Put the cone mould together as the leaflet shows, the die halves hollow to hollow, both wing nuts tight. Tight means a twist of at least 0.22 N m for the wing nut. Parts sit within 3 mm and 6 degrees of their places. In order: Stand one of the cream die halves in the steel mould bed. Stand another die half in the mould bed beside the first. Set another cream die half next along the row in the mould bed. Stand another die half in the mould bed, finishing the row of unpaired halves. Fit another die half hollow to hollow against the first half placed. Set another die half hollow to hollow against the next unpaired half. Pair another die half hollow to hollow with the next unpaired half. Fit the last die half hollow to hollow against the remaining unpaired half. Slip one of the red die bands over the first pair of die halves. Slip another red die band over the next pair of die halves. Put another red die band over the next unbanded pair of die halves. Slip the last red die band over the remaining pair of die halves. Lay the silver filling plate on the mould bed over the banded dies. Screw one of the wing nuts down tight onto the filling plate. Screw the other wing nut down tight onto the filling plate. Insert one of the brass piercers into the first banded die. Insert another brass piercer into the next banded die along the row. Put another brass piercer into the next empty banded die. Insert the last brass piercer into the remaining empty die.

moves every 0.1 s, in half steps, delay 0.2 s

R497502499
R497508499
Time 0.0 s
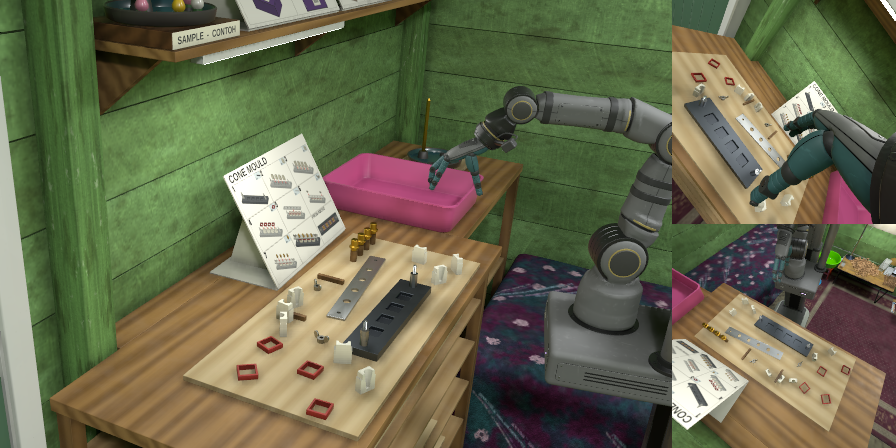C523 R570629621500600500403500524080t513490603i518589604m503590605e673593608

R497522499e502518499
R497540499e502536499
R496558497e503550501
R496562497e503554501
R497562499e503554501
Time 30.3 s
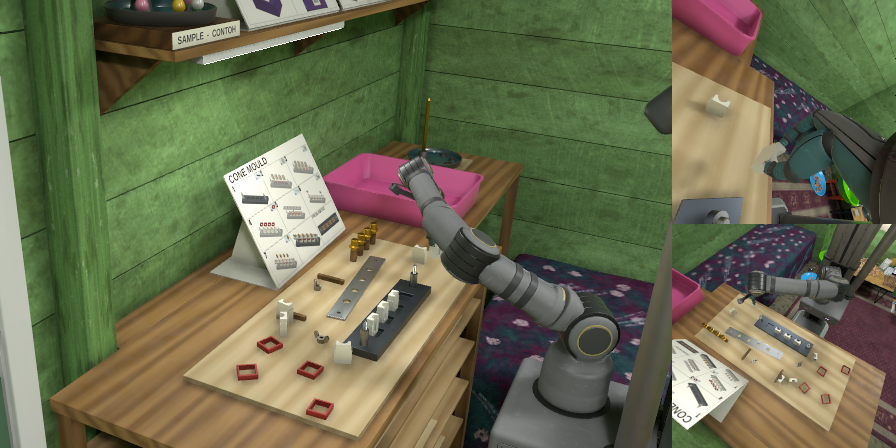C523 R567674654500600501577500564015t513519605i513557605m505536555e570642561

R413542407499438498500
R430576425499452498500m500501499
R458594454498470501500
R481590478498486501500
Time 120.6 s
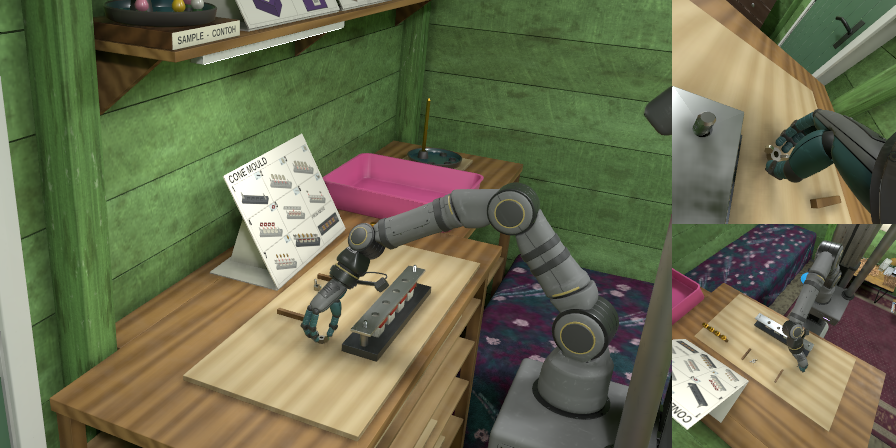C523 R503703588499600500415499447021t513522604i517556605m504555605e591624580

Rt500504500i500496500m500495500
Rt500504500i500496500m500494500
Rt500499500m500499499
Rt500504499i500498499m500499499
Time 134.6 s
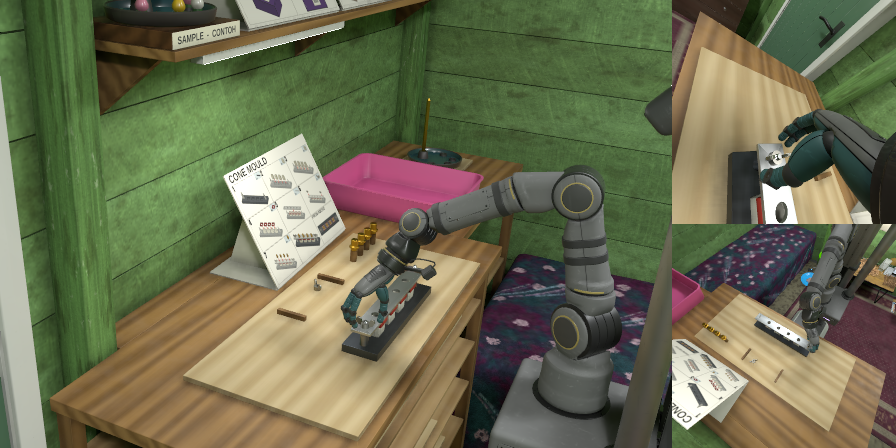C523 R525687579500600500407500463044t513510605i518567605m503567605e616610568

R502502504t500507500i500492500m500492500
Rt500511500i500489500m500489500
Rt500503500i500498500m500498500
Rt500511498i500494499m500497499
Rt500501500i500498500m500498500
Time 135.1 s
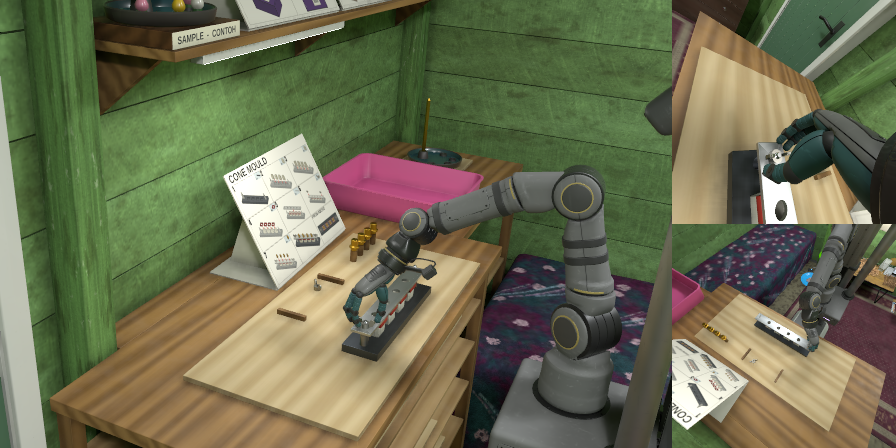C523 R525687579500600500407500463027t513519605i518558605m503558605e616610568

Rt500504500i500496500m500496500
Rt500506499i500496500m500498500
Rt502522493i500486496m500493498
R500502500500506500500t503530487i499481492m500490496
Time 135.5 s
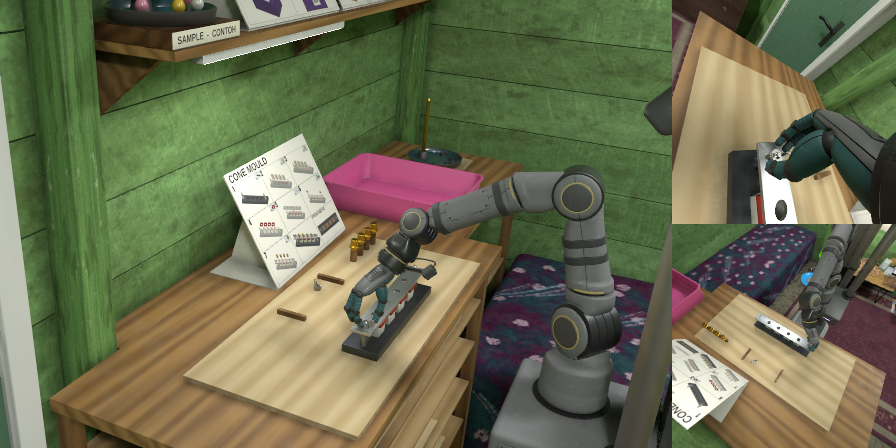C523 R525687579500600500407500463020t513523604i518555605m503557605e616610568

R498502501500534500500t502519492i499488495m500492497
R497502499500566500500t502506498i500495498m500496499
R497502499500586500500t501497501i501499500m500500501
R497502499500588500500t500491503i501503501m500502501
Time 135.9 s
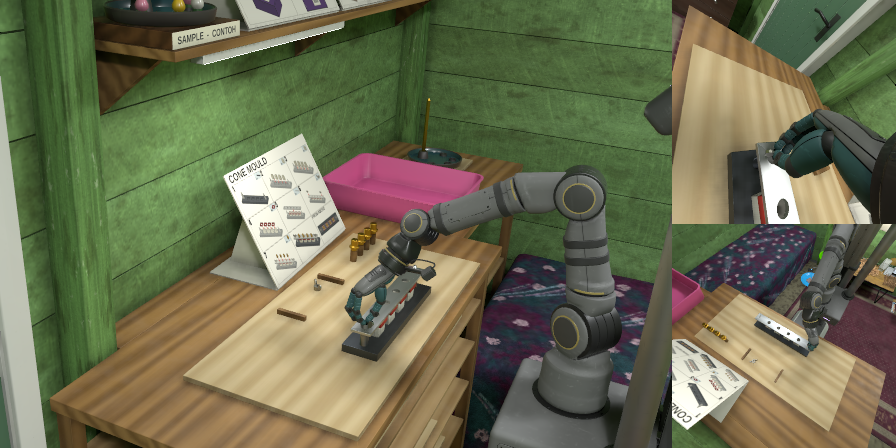C523 R525687579501600500404501473001t513536601i517549603m503551603e616609567

R497504499500582500500t500491503i500504501
R497504499500578500500t501492503m500501500
R498504501500580500500t501494502i500503501m500501500
R497502504501584502500t501497501
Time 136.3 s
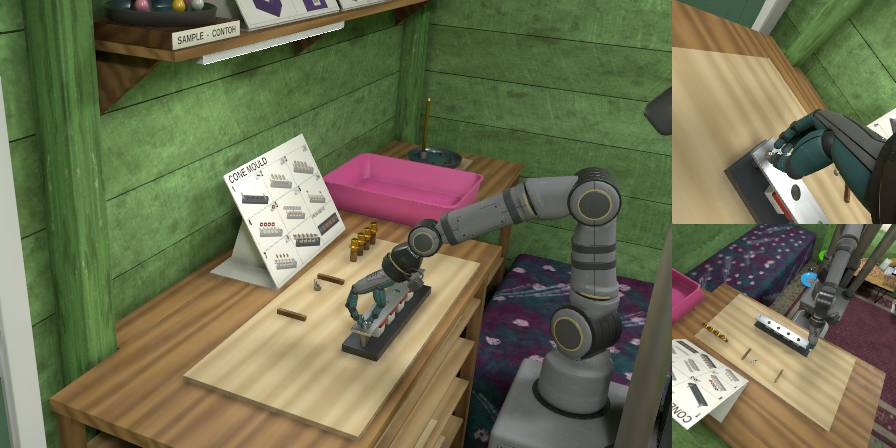C523 R525687579501600499403501524010t511530603i518551604m503554605e620608559

R496502506503588501500t501498500
R497502508503602501500i500501500e453512545
R497500508503616501500
R497500508504618503500
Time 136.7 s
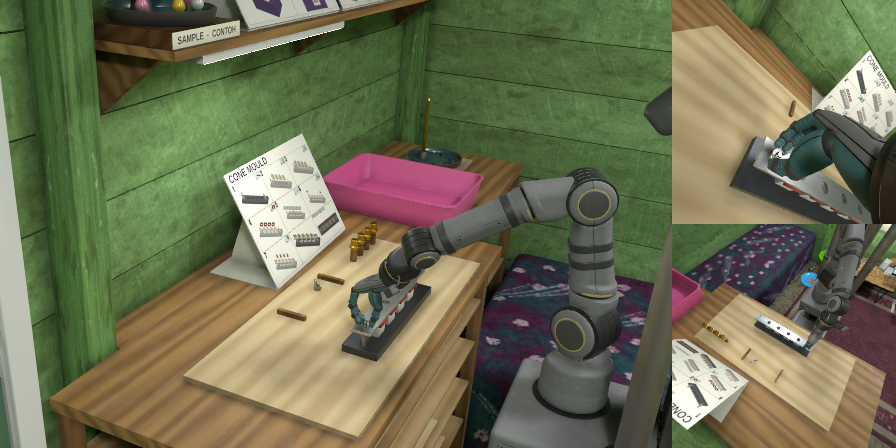C523 R524687579501600499425502567017t512525604i518553605m504556605e618609560

R499500507503610501500t501503500i500498500m500498500
R501502506503600501500t502506499i500497499m500497499
R503502505502596499500t504508498i500497499
R503502505502594499500t504506499i500499500
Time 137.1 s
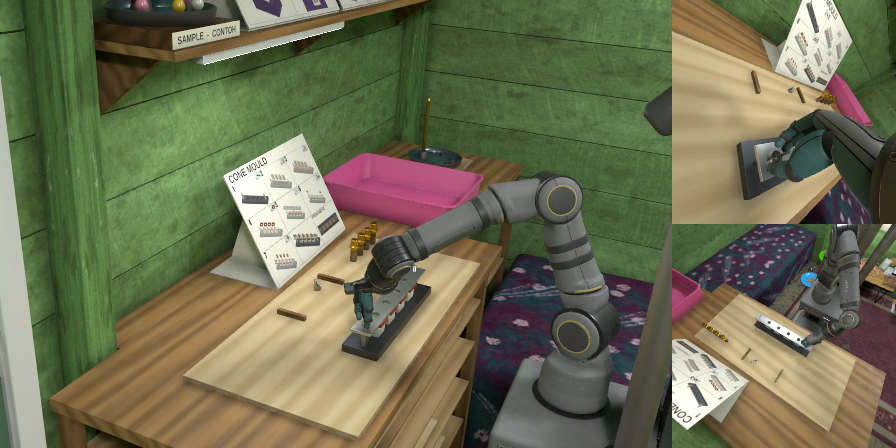C523 R523687580500600499490501600019t509523604i518552605m505557606e601615570

R504502505502594499500t504505499i500501500
R504502505500578500500
R505502502499558498500i500501500m498496499
R502502499500488500500
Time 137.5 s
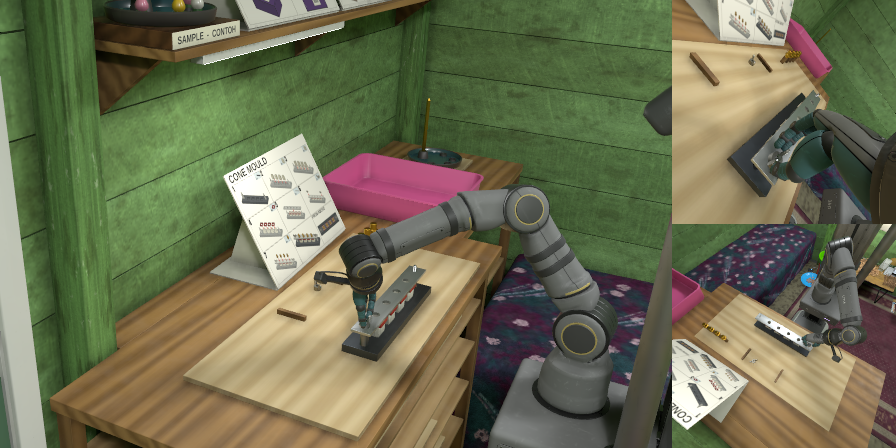C523 R523687581500600500537500593020t506522604i518552604m506558606e592620572

hold
hold
hold
hold
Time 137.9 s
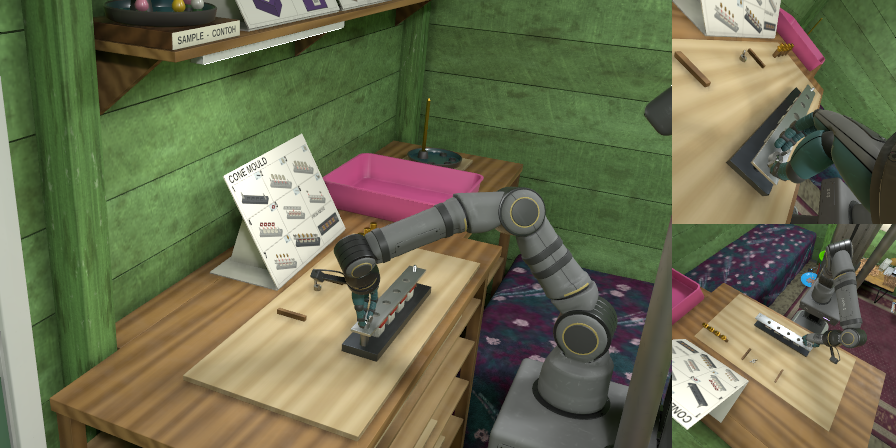C523 R523687580499600501538500592020t507523604i518552604m505557606e590622571

R504502500500462500500
R505500497500426500500t506502500i500502500m499498499
R505498497500410500500t505498501i500506501m499502500
R503494501500420500500
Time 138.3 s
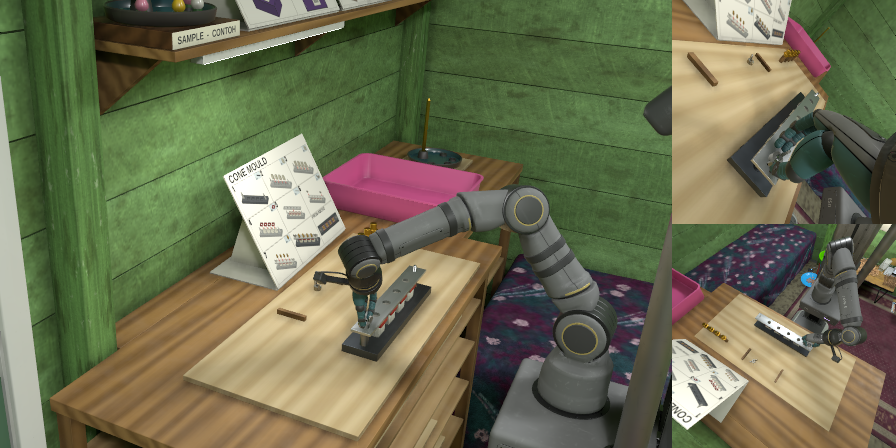C523 R523687580499600501527500596019t508523604i518553604m504556605e591620571

R496472511500444500500t501494500i500507501m500506500
R490454529500460500500m500504500e543482497
R476456565499456498500i500503500
R464472600499442498500
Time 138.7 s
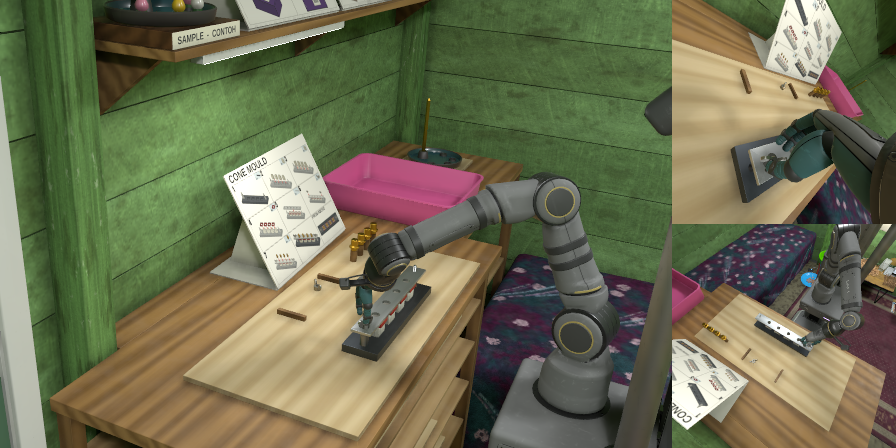C523 R523683582499600501480499598029t512519604i518560606m503561605e605613568

R454490625499430498500
R451498633498424501500
R450504635498422501500
R449504638499422503500
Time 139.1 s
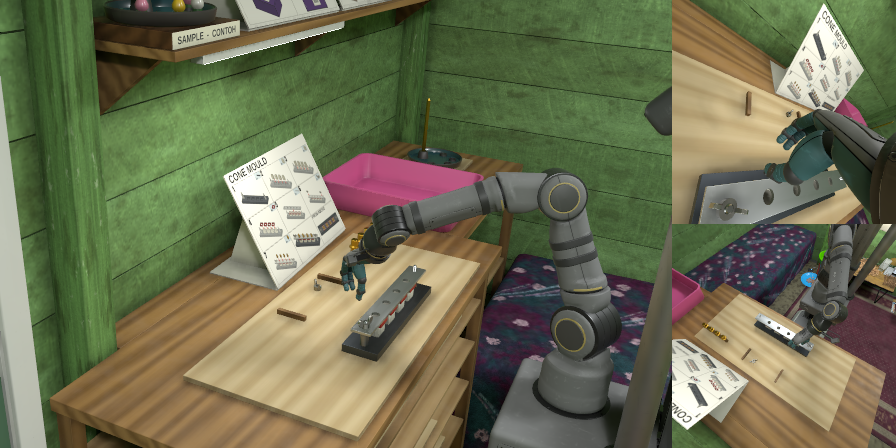C523 R517679597501600500450501587031t512517604i518561605m503561605e608612571

R449504638501424502500e488564621
R449504638501424502500
R450506635499424503500
R452516630499428503500
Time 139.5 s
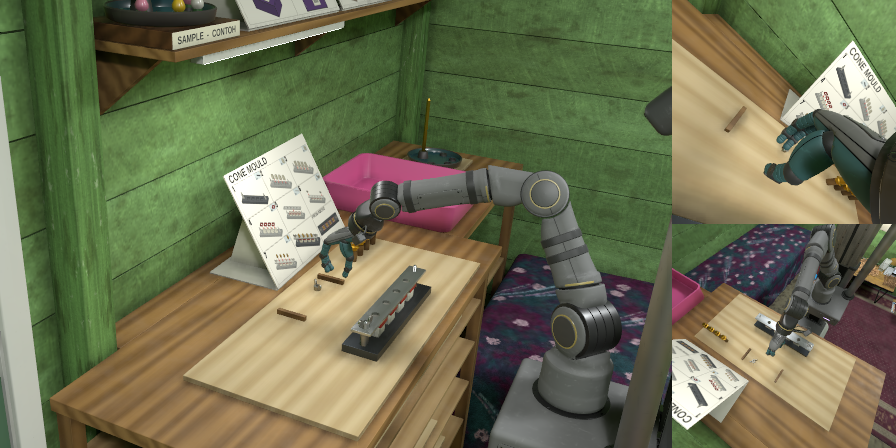C523 R507679623501600500414501550031t512517604i518561605m503562605e606622593

R463554607499440503500
R476590578501456502500
R486602545501474502500
R494590520
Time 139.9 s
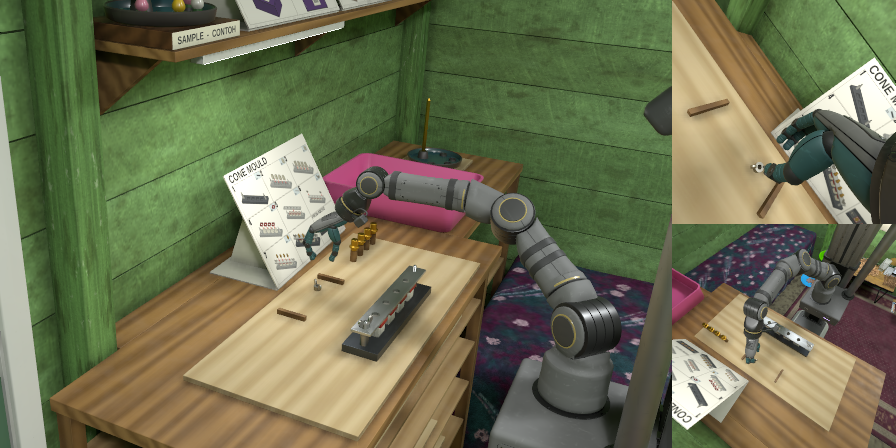C523 R500686643501600499401501515031t512517604i518561605m503562605e596644607

R498560505
hold
hold
hold
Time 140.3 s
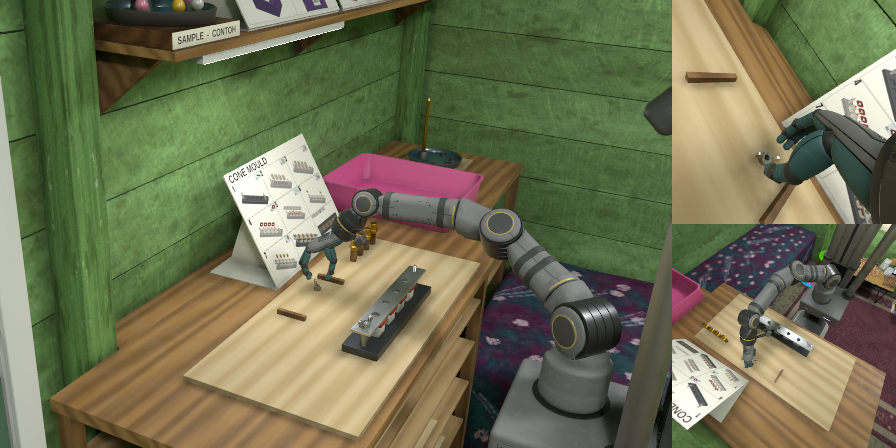C523 R500697645500600499401500510031t512517604i518561605m503562605e595650610

R500502500
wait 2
R497518499500498500500t500505500i500495500m500495500
R496532497
R496536497i500494500m500495500
R499528498t500504500i500494500m500495500
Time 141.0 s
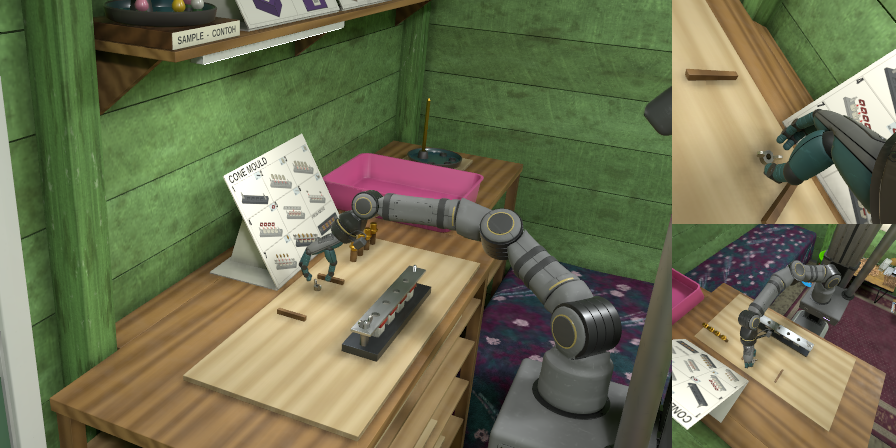C523 R499699645500600500400500510027t512519604i518559606m503559605e595651610

R500516500i500494500m500495500
Rt500503501i500494500m500495500
Rt500503501i500494500m500494500
Rt500504500i500494500m500494500
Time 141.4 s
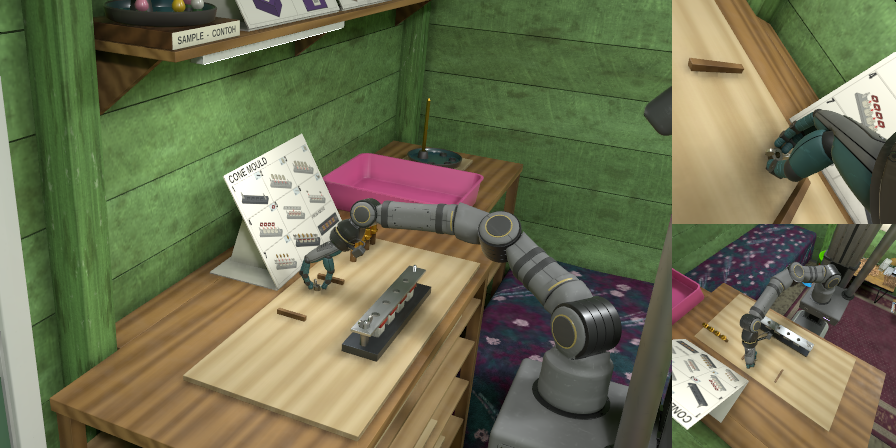C523 R499703645500600499400500509016t513524604i518552606m503553605e595652610

Rt500500499i500499500m500494500
Rt500505499i500497499m500499499
Rt501510498i499495498m500499499
R500498500t501512497i499494497m500499498
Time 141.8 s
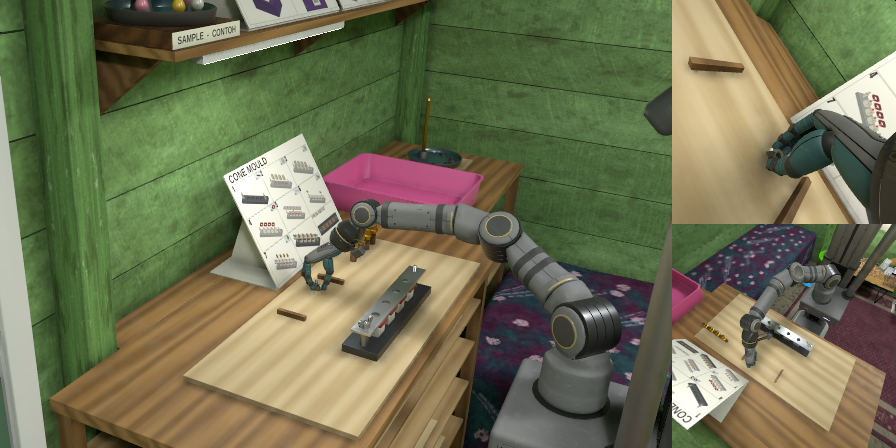C523 R499703645500600499400500509012t513524605i518549606m503549606e595652610

R500466500i499494498
R504430500i500493498m500496498
R530400501500506500500
R563396503500512500500t500509498e566428499
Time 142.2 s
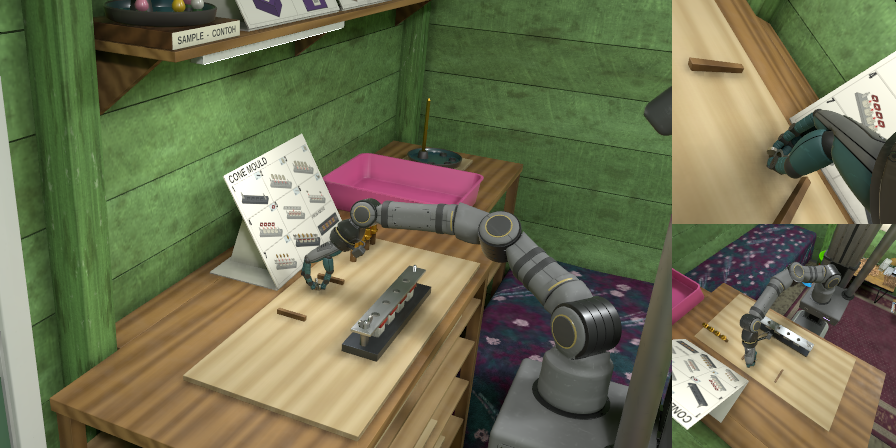C523 R499702645500600499400500509010t513526605i518549605m503550605e595652610

R605422505500520500500e611410500
R636460505500526500500t500510497i499493497e637406489
R653490504500530500500t500512496i499492497e644408471
R661502502500532500500m501495498e637418452
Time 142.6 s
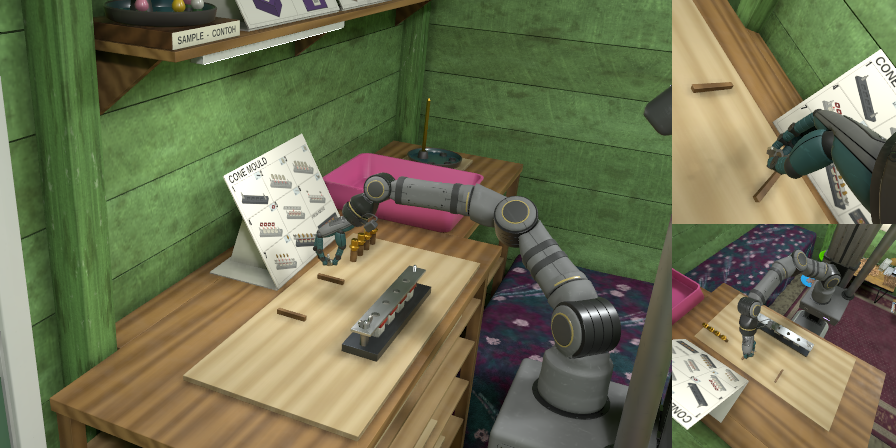C523 R508685646500600500401500515010t513526605i518548606m503549605e604641609

R661504502499532498500
R657506504499532498500
R637506503499528498500t501512497
R610506502497522499500
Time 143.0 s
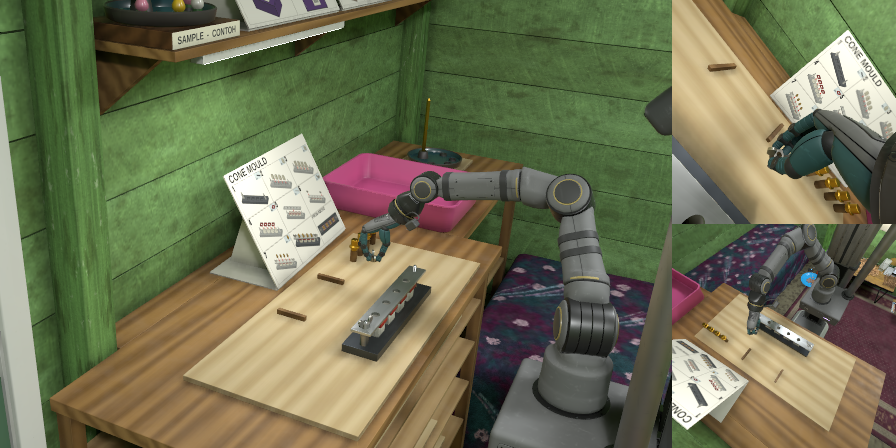C523 R538683646499600501406499535009t512526604i518548606m503549605e633623599

R567504501
R532502502499506498500
hold
hold
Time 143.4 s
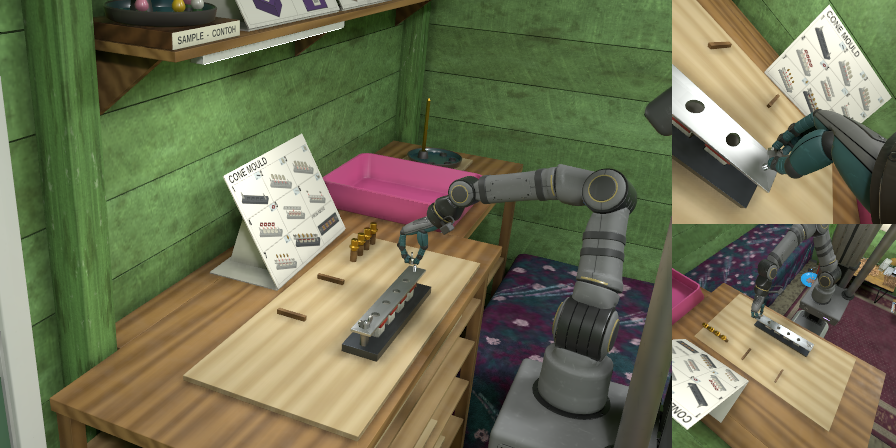C523 R555684646499600500411499546009t512526605i518548606m503549605e641619591

hold
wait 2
R500504500
R499506498
R499510498
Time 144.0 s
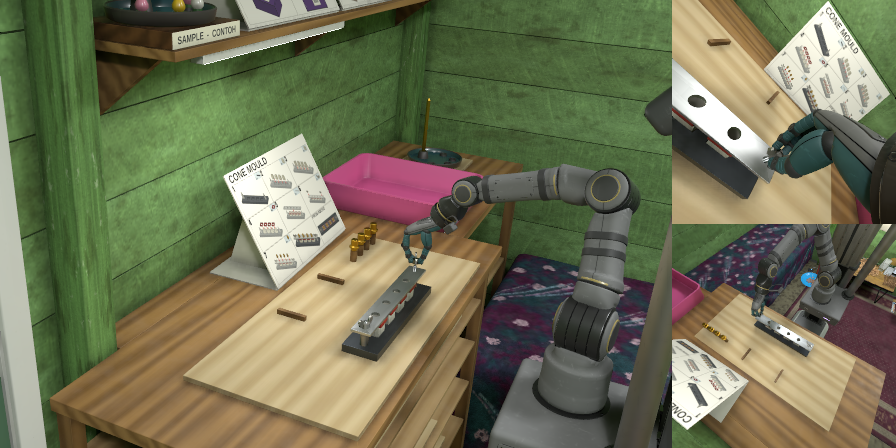C523 R556684647500600500412500547009t512526605i518548606m503549605e641618591

R500512500
R500516500
R500516500
R498516501
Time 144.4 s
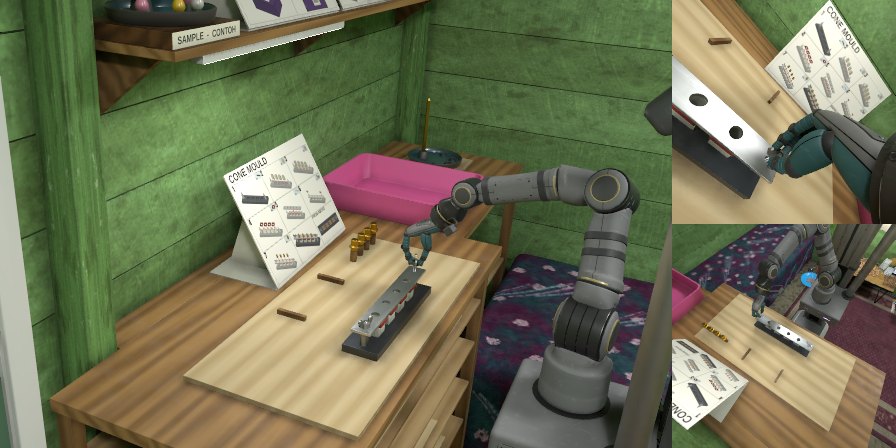C523 R556685646500600500412500547009t512526605i518548606m503549605e641618591

R498516501
hold
R500508500
R500504500
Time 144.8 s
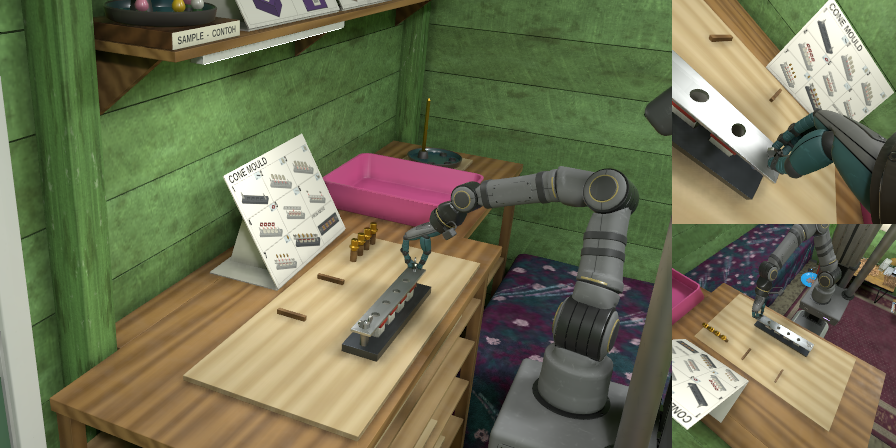C523 R556687646500600500412500547009t512526605i518548606m503549605e640619592

Rt502512496
hold
R500502500498508501500
R500506500498546501500
R500508500499590498500
R500506500499618498500
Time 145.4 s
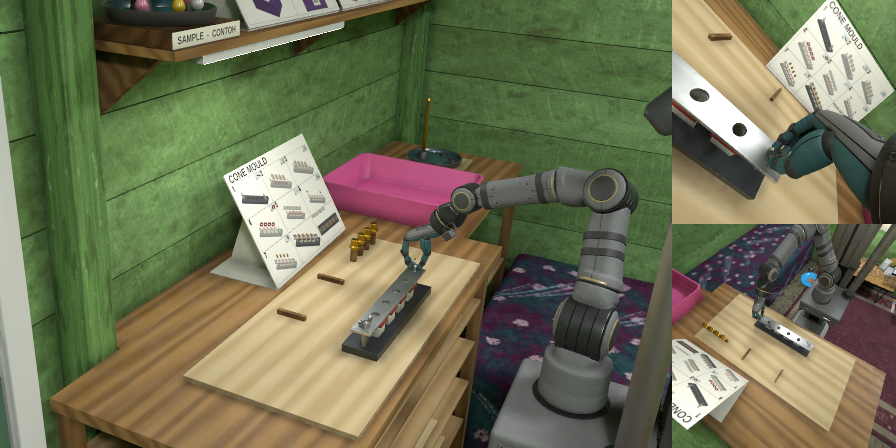C523 R556688646500600500413500549009t513526605i519548606m503549605e640619591

R501500502502626499500
R502500504503630501500e440500487
R502500504504636500500
R503500505504618500500t502505499i499496499m500497499
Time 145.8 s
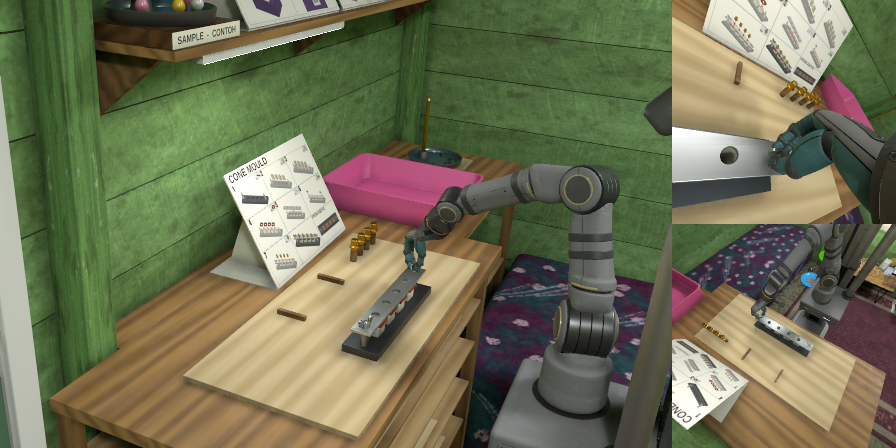C523 R556688646500600498461502592009t512527604i519548606m503550605e624611577

R502502504504574498500t499500500i500499500m500499500
Rt500499500i500501500m500501500
Rt500499500i500502500m500502500
Rt500499500i500503500m500503500
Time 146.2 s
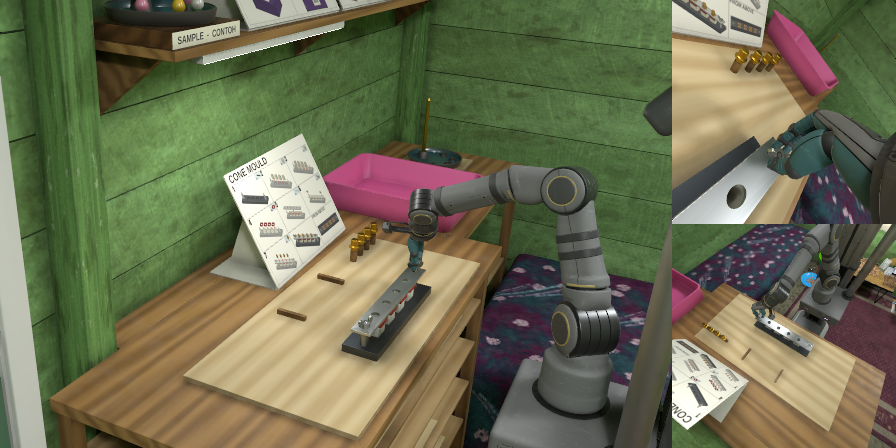C523 R556688647499600499521501598011t511525605i519548606m503551606e616614582

Rt500498500i500503500m500503500
R500502500t501492499i500512499m500508499
Rt501486499i499516499m500513499
Rt501488500m500512500
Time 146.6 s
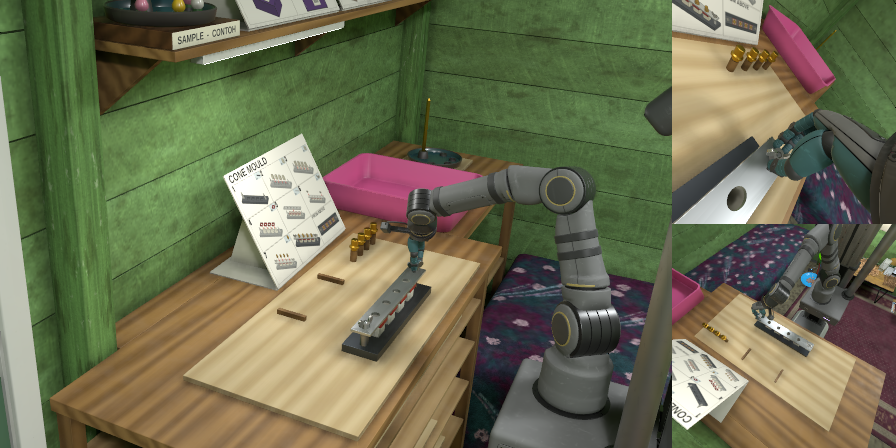C523 R556688647500600499522501597019t512522605i519553606m503555606e616614583

Rt500493500
hold
hold
hold
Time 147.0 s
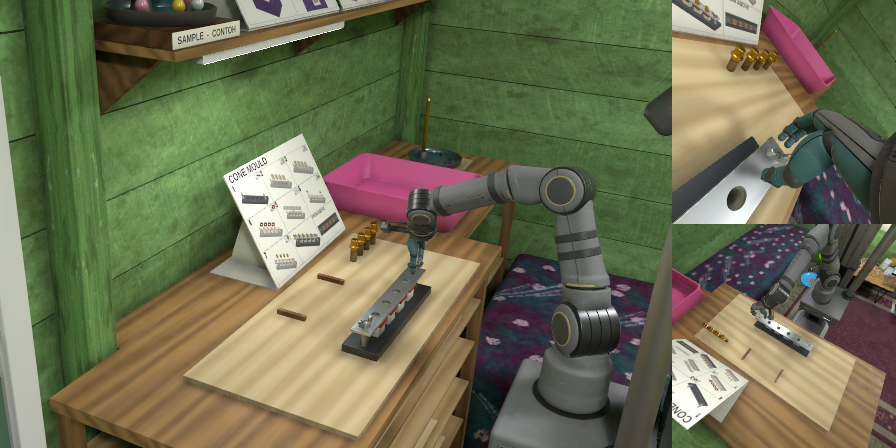C523 R556688647500600499522501598043t512511604i518567605m503567606e616614583

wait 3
R504498509502500499500
R504496518
R494496520502496499500
R481500520500490500500
R476502523500486500500
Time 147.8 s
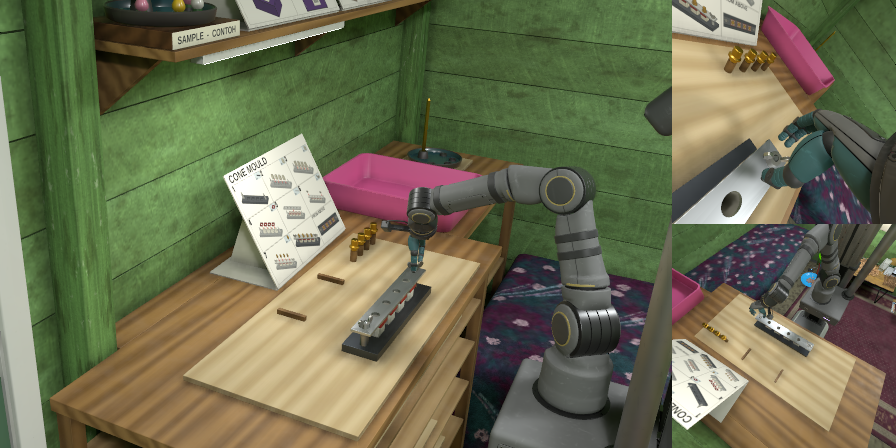C523 R556687649500600500522500598043t512511604i518567605m503567606e616614583

R481502529500486500500
R492502533500484500500t501501500
R501502535501484502500
R513504531501484502500t503504501
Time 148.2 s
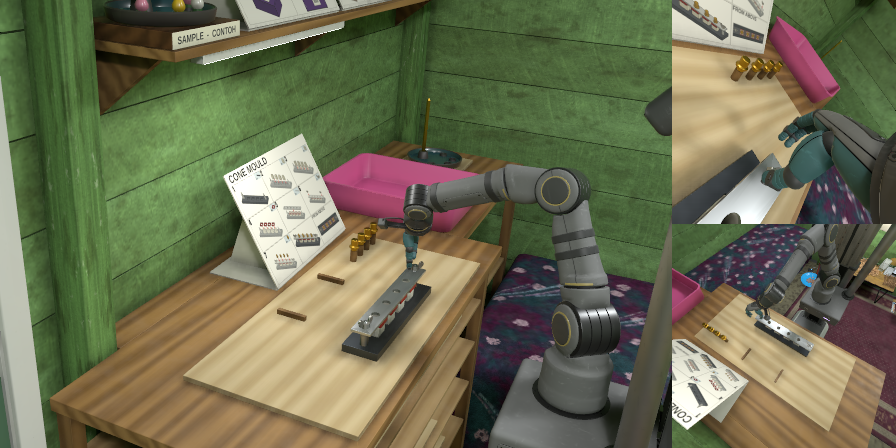C523 R553687654500600500513500599046t511508604i518567605m503567606e615616587

R521504525501486502500t503506501
R528504513500486500500t501507500
R532504502502486499500t499508500
R531502491502484499500t497507499
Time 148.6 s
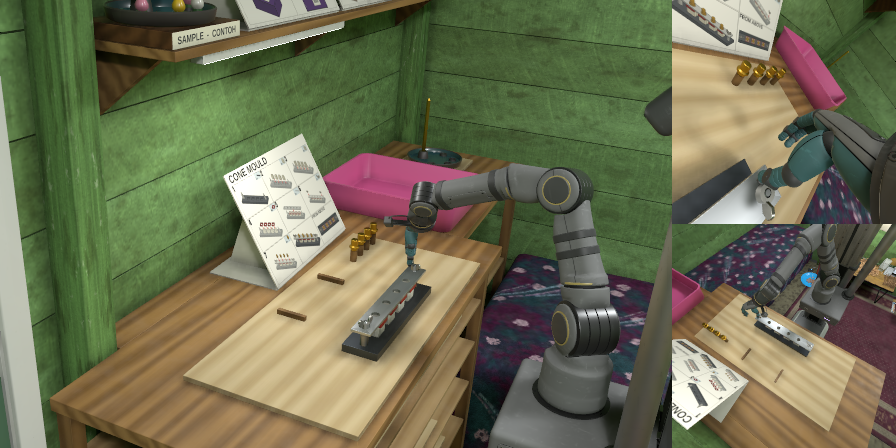C523 R555687658499600500504500600045t516509605i518567605m503567606e617616587

R526502481500484500500t495505499
R517504472499484498500
R506504466499484498500t494498500
R494504465500484500500t494496500
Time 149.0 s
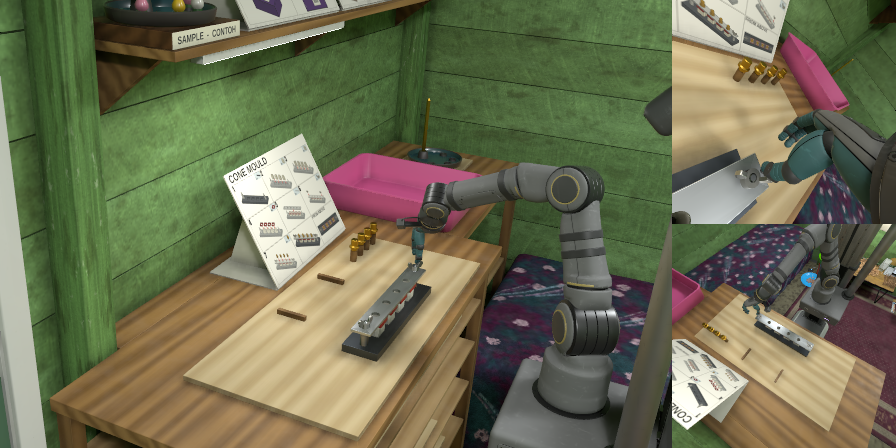C523 R559687656500600501496499600037t516517604i518567605m503567606e620614583

R484504468500484500500t495494501e506494486
R472504474500484500500t497492501
R465504483500484500500t500491501
R462504494498486501500t502492500
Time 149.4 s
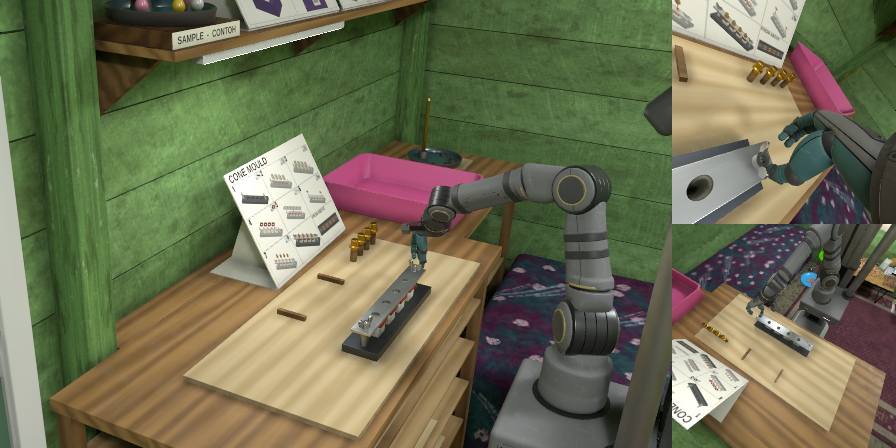C523 R558687650500600501486499599038t508516604i518567605m503567606e621612579

R462504505498486501500t504493500
R468504517500486500500t505496500
R475502527500484500500t506499500
R487502533500484500500t507502500
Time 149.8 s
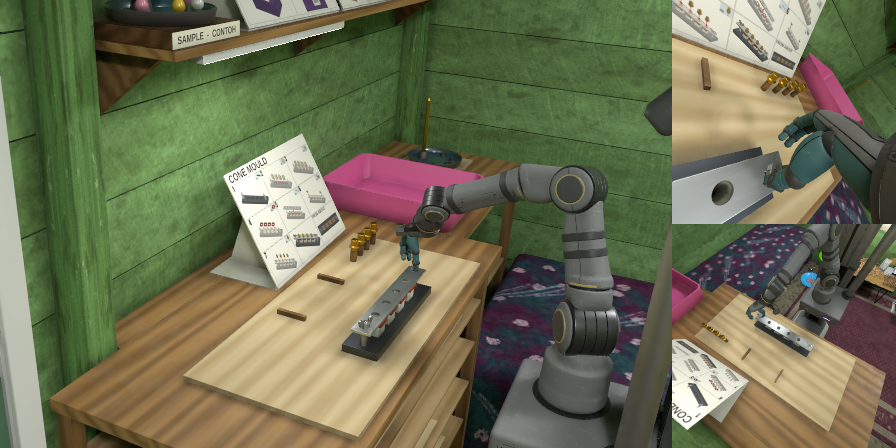C523 R552687650500600500477500597047t508507604i518567605m503567606e620613583

R497504535500486500500t506504501
R510504531500486500500t505507501
R519502526501486502500t503509500
R528502516501484502500t500510500
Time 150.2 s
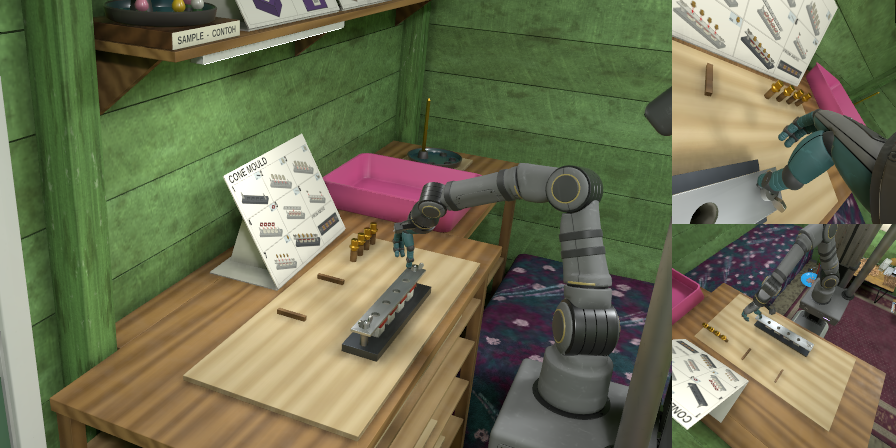C523 R550687655500600500469500595050t514504604i518567605m503567606e620615587

R532504507502484499500t497509500
R532504493500484500500t495507500
R530504483499486498500t493505500
R522504472499486498500t492502499
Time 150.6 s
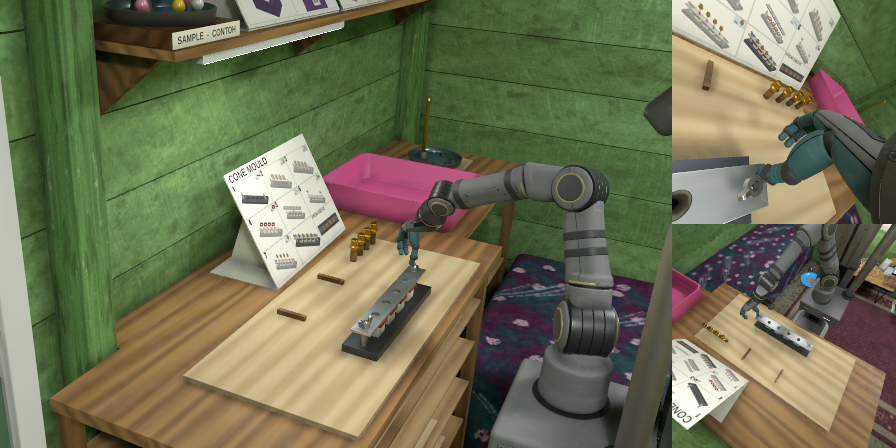C523 R554687657500600501460499592041t519513605i518567605m503567606e623615587

R512506465500484500500t492498500
R500506462500484500500t493494500
R488506466500484500500t495491500
R475504472500484500500t498490500
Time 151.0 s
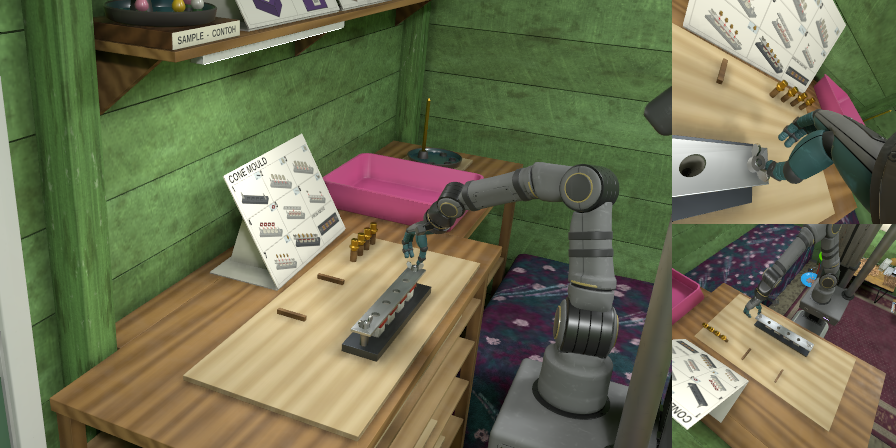C523 R557687652500600501451499587034t511520604i518567605m503567606e626612581

R467504478500484500500t501491500
R464504491500484500500t503492501e502510528
R462504500500486500500t505494501
R467502514500486500500t507497501
